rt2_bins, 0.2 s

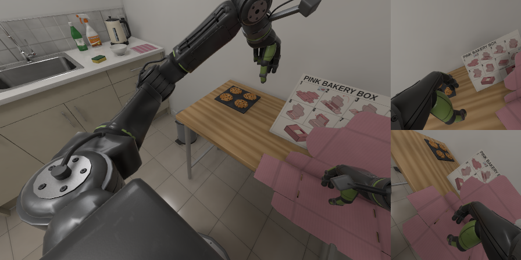R 438 -149 1003, 0 -8 -100, 94 33 -3, 35, tips 15 22 124, 23 72 125, 6 71 125, -10 41 66, -22 39 60. L 570 159 1209, 7 -24 -97, -100 -4 -6, 55, tips 15 -12 124, 23 -82 125, 7 -82 125, -10 -40 67, -22 -39 60. Base. Head 39 47. Camera 74 55 1422, 53 43 -73, 63 -77 1

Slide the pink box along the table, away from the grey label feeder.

0 131 127 127 129 129 128 164 128 128 128 128 128 128 128 128 128 128 128 128 128 128 128 131 127 127 128 128 128 107 128 128 128 128 128 128 128 128 128 128 128 128 128 128 128 127 128 129 128 128
